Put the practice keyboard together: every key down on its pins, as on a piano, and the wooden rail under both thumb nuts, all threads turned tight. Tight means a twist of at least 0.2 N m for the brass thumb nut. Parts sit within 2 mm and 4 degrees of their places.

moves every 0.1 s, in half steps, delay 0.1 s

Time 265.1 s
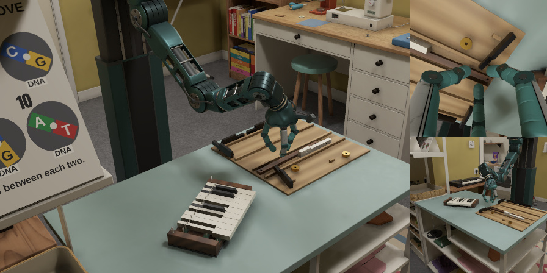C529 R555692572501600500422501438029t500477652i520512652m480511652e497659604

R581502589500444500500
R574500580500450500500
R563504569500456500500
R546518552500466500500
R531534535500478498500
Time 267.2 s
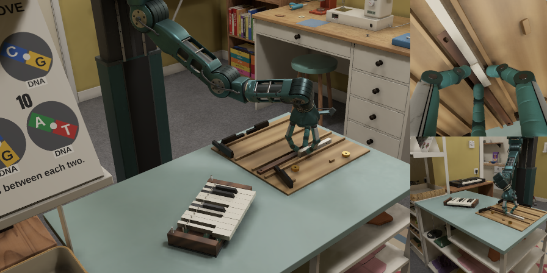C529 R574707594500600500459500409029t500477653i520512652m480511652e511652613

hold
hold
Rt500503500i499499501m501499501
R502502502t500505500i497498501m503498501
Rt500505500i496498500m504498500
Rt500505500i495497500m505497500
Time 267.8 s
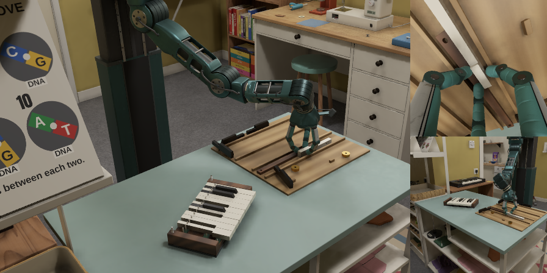C529 R574707594500600500459500409024t500481653i518510653m482510653e511652613

Rt500505500i495497500m505497500
Rt500501500i499500500m505497500
Rm505497499
Rt500499499m506497499
Rt500502499i497498499m502499499
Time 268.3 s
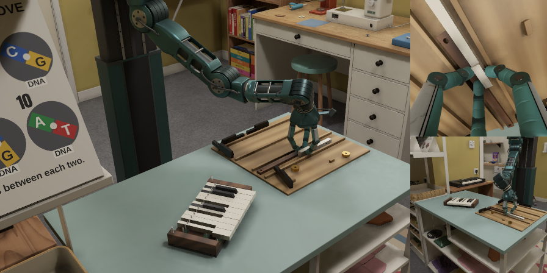C529 R574707594501600500459500409018t500483653i518510653m487507653e511652613

Rt500505498i492495497m505497497
Rt500508497i488493495m509495495
hold
hold
hold
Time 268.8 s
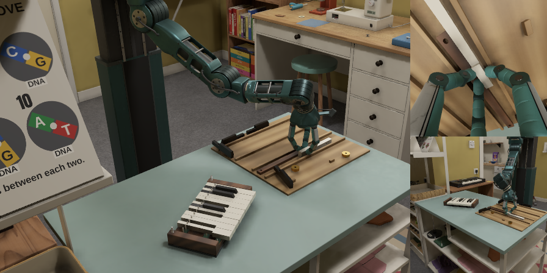C529 R574707594501600500459500409013t500487651i517510653m490506652e511652613

R500498500
R500492500
R500484500
R500476500
R500468500
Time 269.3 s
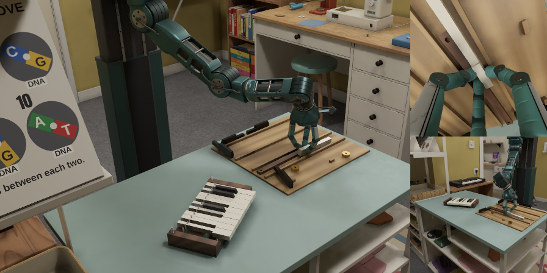C529 R574704594500600500459500409013t500488651i517510654m490506652e511652613

R500462502500504500500
R498460520498518500500
R493462544498536500500
R485476569500556500500
R481492585500570500500
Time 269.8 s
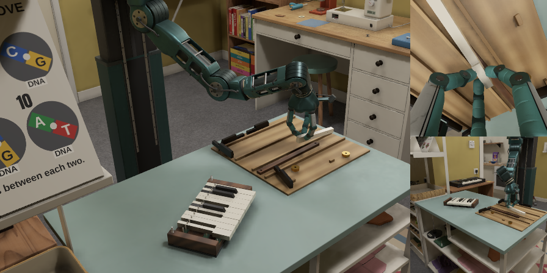C529 R573694602501600499439499420013t500488651i517510654m490506652e507659619

R481502595498578502500
R481502593498580502500
R483502585498574500500
R484506573498564498500
R488518557498550498500
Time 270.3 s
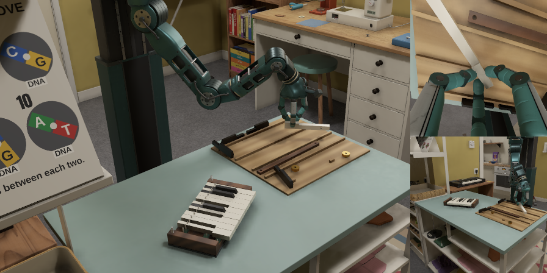C529 R568695624499600497404498473013t500488651i517510654m490506652e498673636

R491530541500536500500
R496536524
R499536508500506500500
R500532500
R498526500
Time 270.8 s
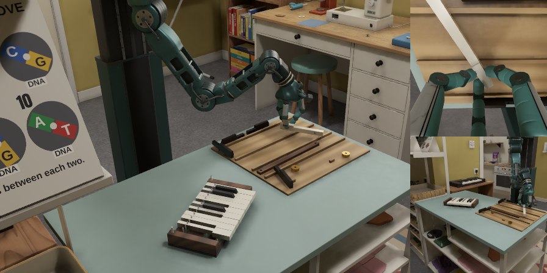C529 R567702629499600497401499490013t500488651i517510654m490506652e493677641

R500516500
R500512502
hold
R500506500
hold
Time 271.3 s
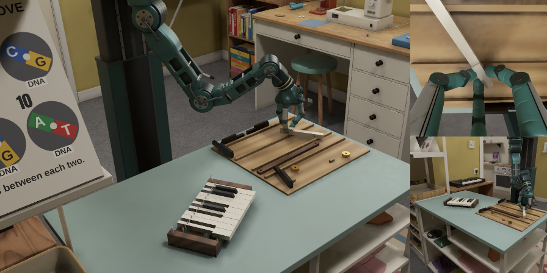C529 R567705630499600497401499490012t500488651i517510654m490506652e492677641

hold
R500502500
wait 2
Rt500500499i492495496m502499498
Rt500494501i498499498m496503500
Rt500490502i502501499m491505501
Rt500490502m491505501
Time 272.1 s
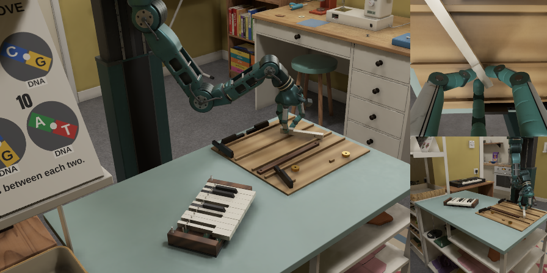C529 R567705629499600497401499490016t500485651i518510653m488507651e492677641

Rt500492501i502501499m492505501
Rt500498500m496502500
R500502498m499501500
hold
R500498500
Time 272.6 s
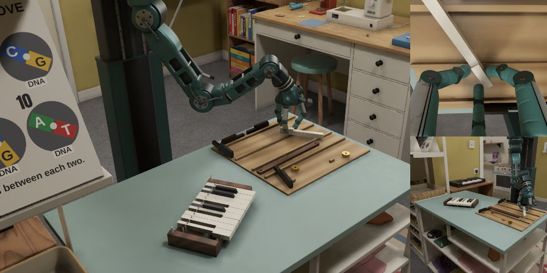C529 R567705629499600497401499490030t500477652i520511652m480512652e492677641

R500494500
R500486500
R500482500
R500488500
R500496500
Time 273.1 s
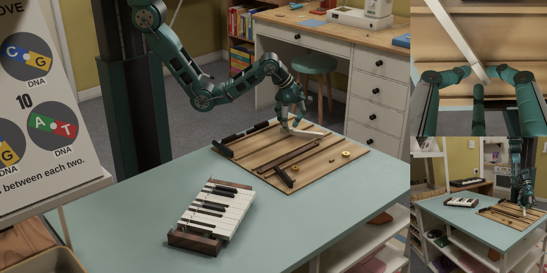C529 R567702629499600497401499490029t500477652i520511652m480512652e494677641

hold
hold
R506488502502500500500t500497500i503502500m497502500
R516474503506500498500t500491500i508505500m492504500
R534476505517498493500t500487500i511506500m489506500
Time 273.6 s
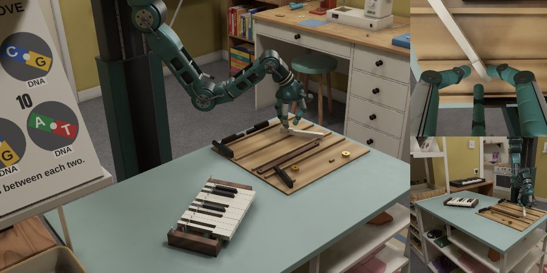C529 R568698630500600499401499490035t500474652i522513652m478513652e496675640

R548490506525496490500
R546500506525496490500
R538504505519498491500
R520516504510500495500
R508528501
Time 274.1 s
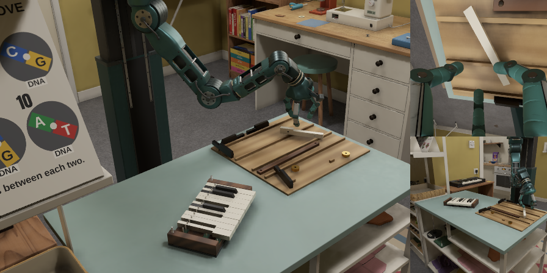C529 R578698632506599516401508488055t500464652i531518652m469518652e500672636

R500530500
R500520500
R500512500
hold
R498506498
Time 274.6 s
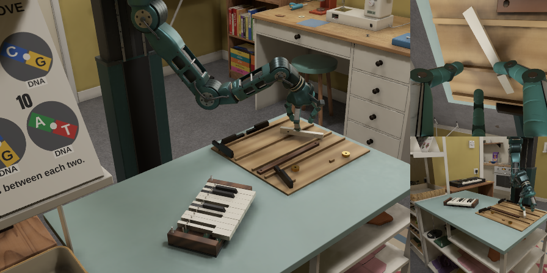C529 R578702631507599516401508488055t500464652i531518652m469518652e498673637

R498504496i501501501
R496504494
R496504494
R496504494i503502501
R497504492
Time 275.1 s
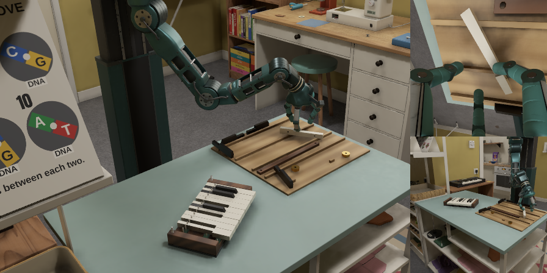C529 R578702630507599516401508488054t500464652i530517652m469518652e498673636

R497504492
R497504492i504502502
R496506494
R498506494i504502502
R498508496
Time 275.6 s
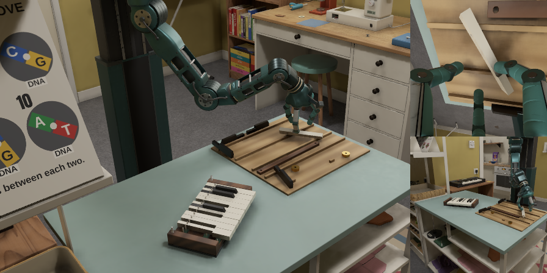C529 R577703628506599516401508488057t500464652i533519654m469518652e497673635

R500504496i499500499
R496502494i498499499
R495500490
R495498488
R495496488
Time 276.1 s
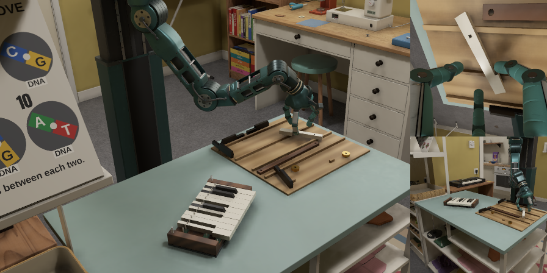C529 R576703626506599516401508488056t500464652i532518653m469518652e497674634

R499486492
R500478496
R500468500
R500468500
R500478500
